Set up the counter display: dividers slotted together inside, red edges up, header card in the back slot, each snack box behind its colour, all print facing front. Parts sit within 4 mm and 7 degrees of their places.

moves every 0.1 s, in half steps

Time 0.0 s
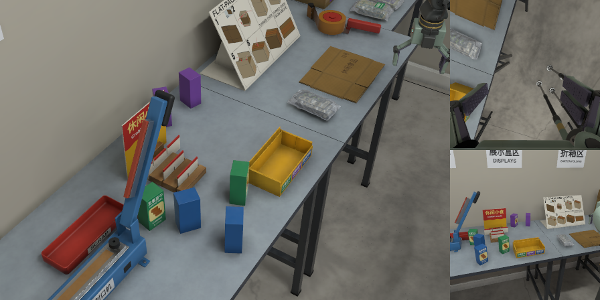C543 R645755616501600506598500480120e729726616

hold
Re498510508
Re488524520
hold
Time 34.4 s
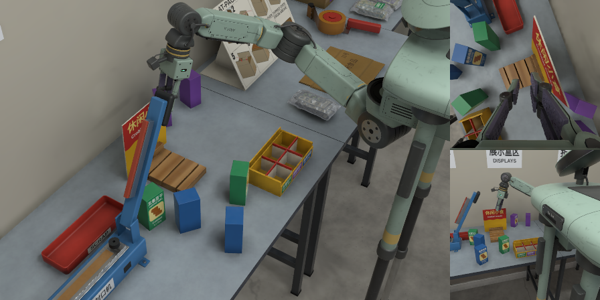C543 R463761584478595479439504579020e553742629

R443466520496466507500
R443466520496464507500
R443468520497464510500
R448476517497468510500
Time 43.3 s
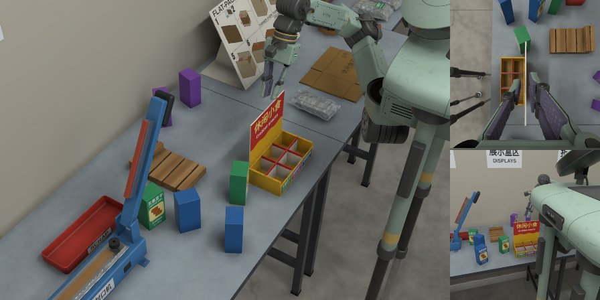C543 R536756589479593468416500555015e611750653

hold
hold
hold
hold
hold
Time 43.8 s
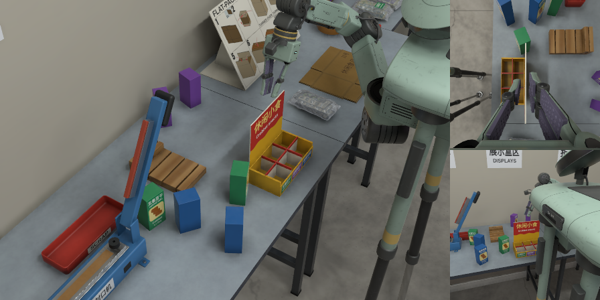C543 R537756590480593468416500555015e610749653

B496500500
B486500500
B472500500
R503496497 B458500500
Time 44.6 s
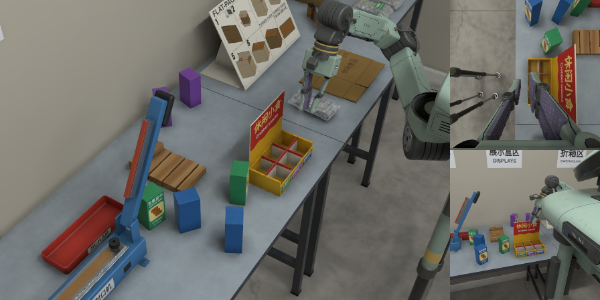C543 R564755571480593468416500555015e635749637

B451500500
B460500500
B474501500
B488500500
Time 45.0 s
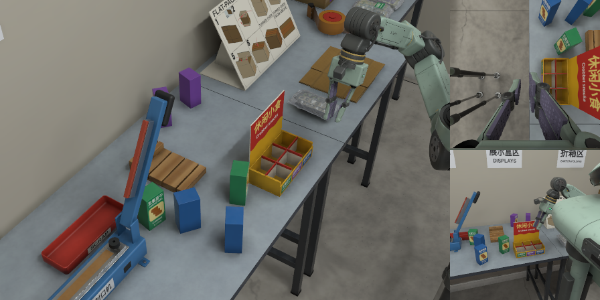C543 R577755562479593468416500555015e650749627

hold
hold
hold
hold
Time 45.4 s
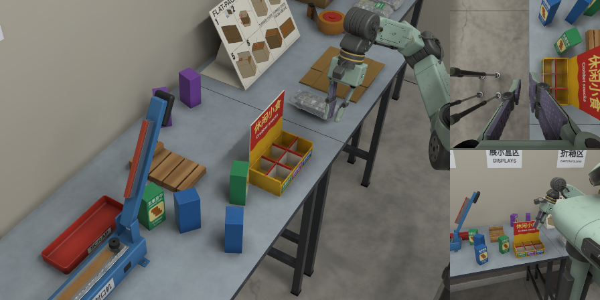C543 R577756563480593468416500555015e650749627

hold
hold
R485504494500502500540
R468508487501506498540
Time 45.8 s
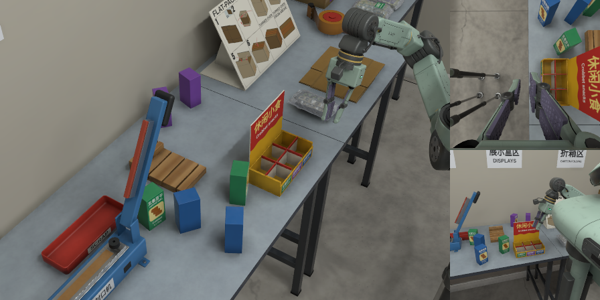C543 R575756562480593468417501556019e649748627

R442512478503510497540
R419516470503514497540
R408520465504516495534
R406522464504518495500
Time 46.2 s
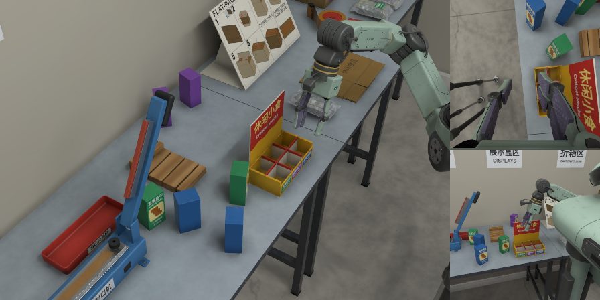C543 R557760555481594473423503564052e636741624

R404522464503520497500
R404520464502518499500
R404520464504518499500
R403520461504518499500
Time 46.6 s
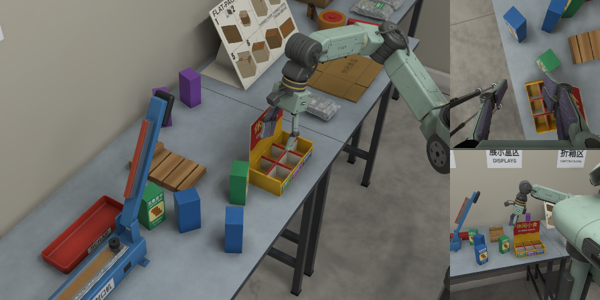C543 R537765548480596478433503574064e618735616

R403522461502518499500
R404522464502518499500
R402520463504520499500
R404520464504520499500
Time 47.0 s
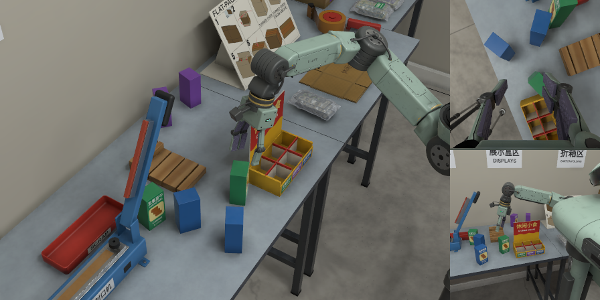C543 R516769539480597483444503583064e601731604

R404520464504518499500
R404522464504518501500
R402522463504520501500
R402522463502520501500
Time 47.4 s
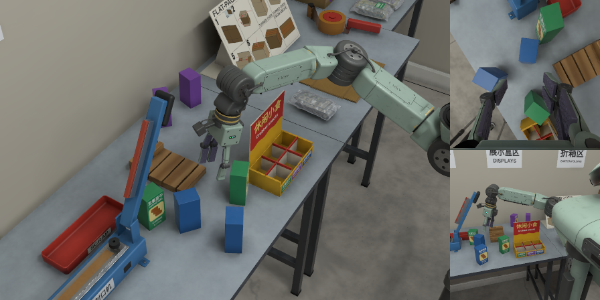C543 R495774531480597489456501590064e585732587

R408522465502518501500
R417526469504516501500
R448534479
R477540492501504502500
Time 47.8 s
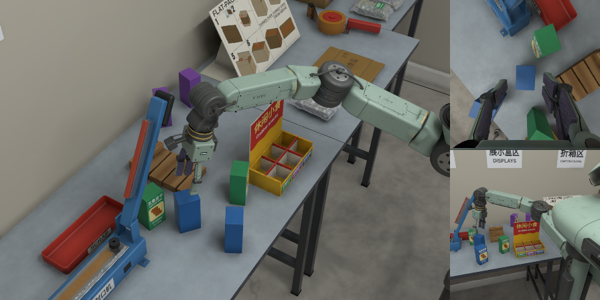C543 R480780526480598492464500593064e573736570

R494526500
R500510500
hold
hold
hold
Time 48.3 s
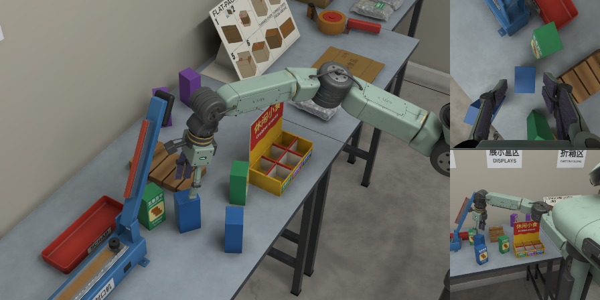C543 R480783526479597492464500593064e573738571

hold
R500518500500502500500
R500536500
R500548500499502498500
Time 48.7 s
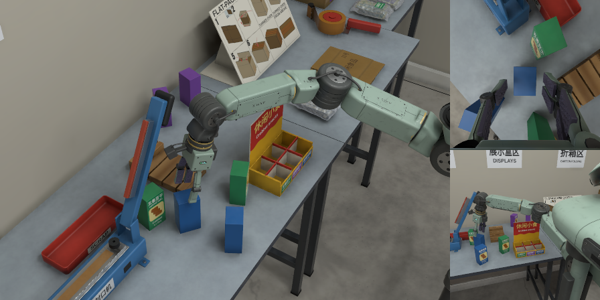C543 R480788526479597492465500594064e573739572

R500546500
R500538500500500500500
R500524500
R500510500
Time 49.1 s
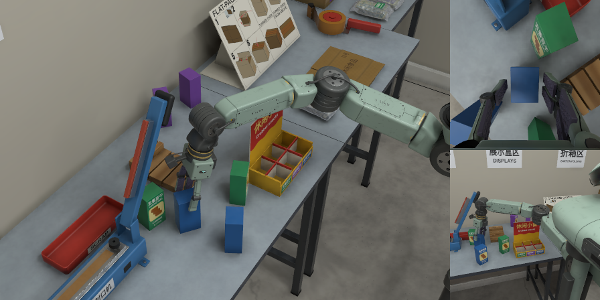C543 R480795526479597492465500594064e572743573

hold
hold
R500500500500500500479
hold
hold
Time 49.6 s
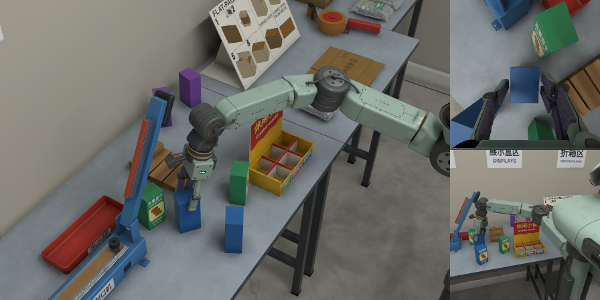C543 R480795526479597492465500594058e573743573

hold
hold
hold
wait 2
R500484500
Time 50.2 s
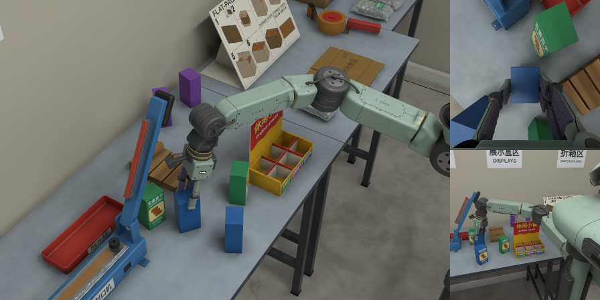C543 R480795526479597492465500594045e573743573

R500466500
R501440498
R504422501500502500500
R518420503499510498500
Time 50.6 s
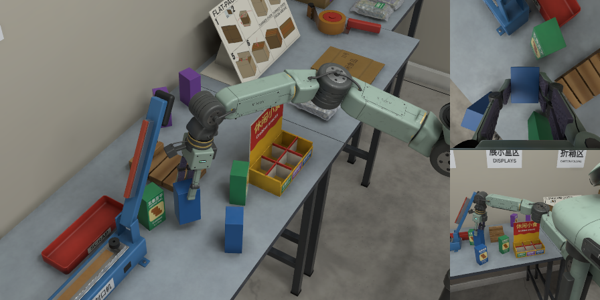C543 R481783526479597492466500594045e573738571

R538434504499520496500
R566456508498534493500
R591472510496546491500e541478561
R600480513496552491500e540492565
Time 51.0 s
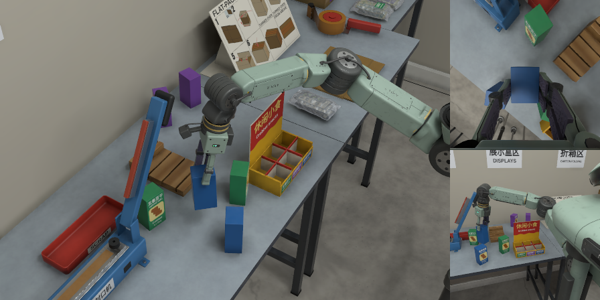C543 R494773527482598495489503599045e580731578

R605484512497556489500e539498561
R605484512497556489500e538496552
R605484512497556489500e543486547
R606484512498556491500e551472543
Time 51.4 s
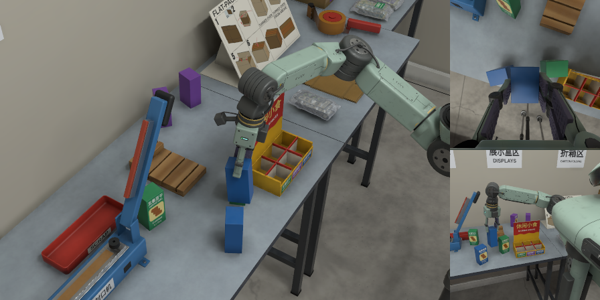C543 R517769530487599499531505595045e589729590

R605484512500554492500e543484539
R604484514500556492500e539496538
R597486518500556492500e543488532
R592488527502556492500
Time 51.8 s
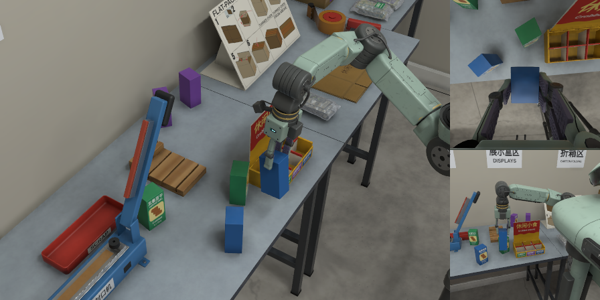C543 R539766533492600504567502574045e599725599

R582492535504556493500
R568498546504558493500e549494532
R556502559504560495500e546512537
R545508572504560495500e552508537
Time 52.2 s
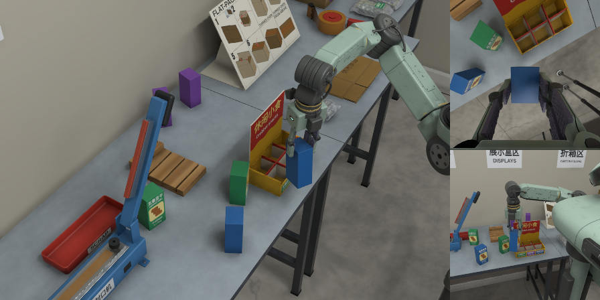C543 R554765543498600509592498540045e611723606

R534512582505558495500e560496531
R522516593509558498500e563494528
R512518599509558498500
R511520605511560499500
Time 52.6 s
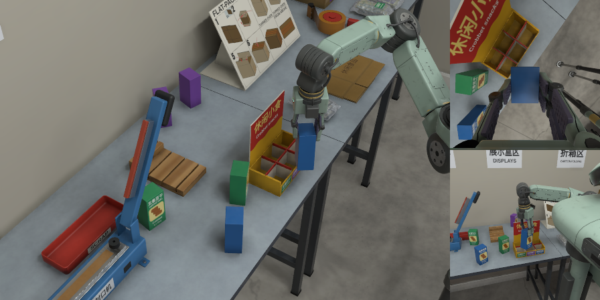C543 R559768563505599513600496496045e624722612

R509520602510558501500
R509520604512560501500
R509520596512554501500
R508528571510540501500e526506509
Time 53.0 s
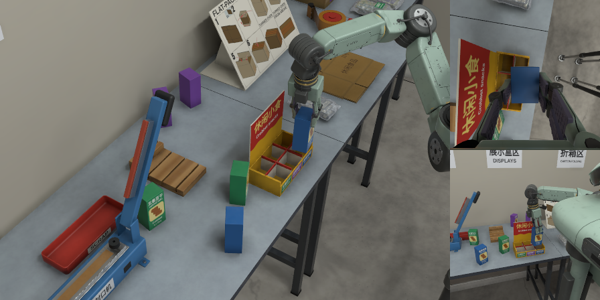C543 R562773585511598518589498454045e635720615

R504532538506520502500
R500524516504508501500
R501508504502502501500
hold
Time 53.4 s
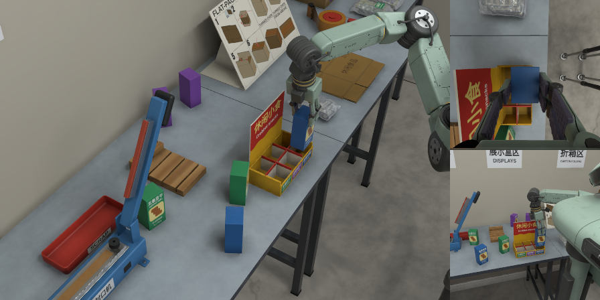C543 R562778590512597519584500445045e637722616

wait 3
R498498499
hold
R498500499
hold
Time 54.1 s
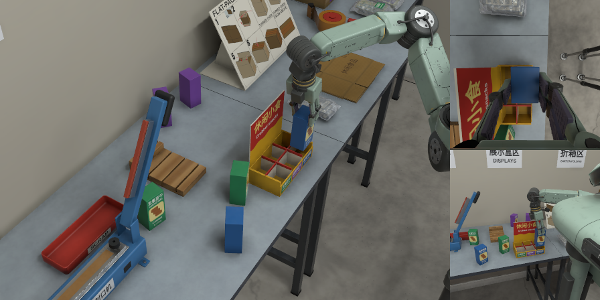C543 R562778590512597519584500445045e636722616

hold
hold
R498508499
R498520499498502501500
R498536499
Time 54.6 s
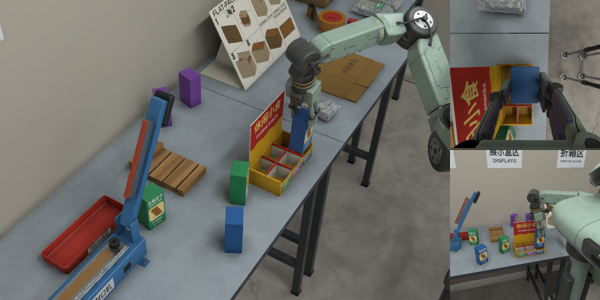C543 R561781590512598518583500445045e636723616

R499546502
R500550500
R500550500
R500536500
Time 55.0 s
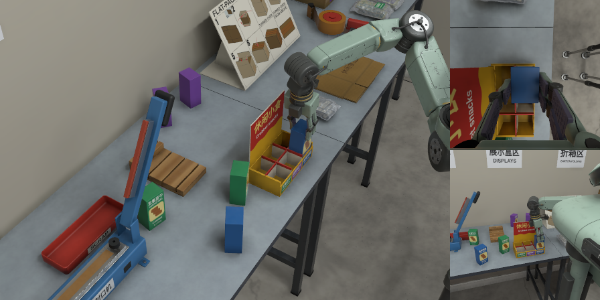C543 R561792590512598518583500445045e635727618

R500522500
hold
hold
hold
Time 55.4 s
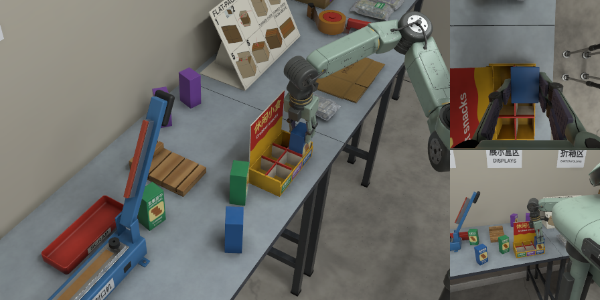C543 R561794590512598518583500445045e635728619

R502500501500500500508
hold
hold
hold
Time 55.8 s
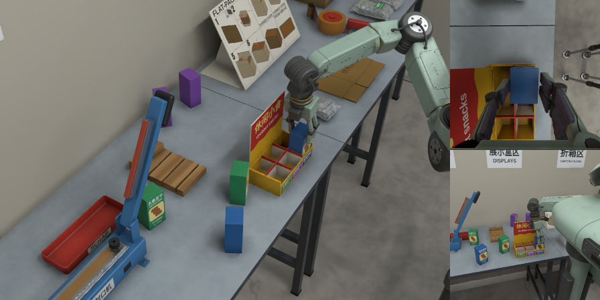C543 R562794590512598518583500445053e635728619

hold
hold
R500486500
R498466499
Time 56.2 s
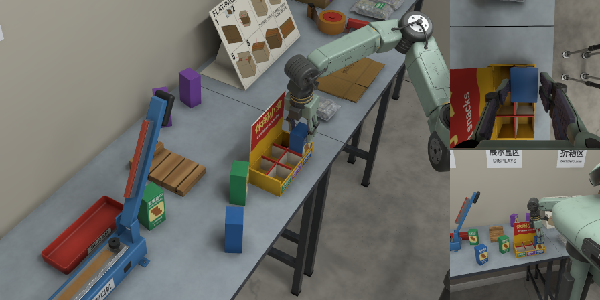C543 R562793590512598518583500445053e635728619

R497442497
R494430492502496501500
R485442477503488503500e489478487
R473464464504480507525e473488486
